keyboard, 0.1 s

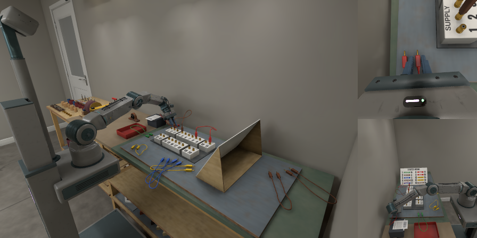R -55 602 1402, 44 81 -39, -66 0 -75, 20. Base. Camera 629, -1 36 93, 100 4 0

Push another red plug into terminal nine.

-
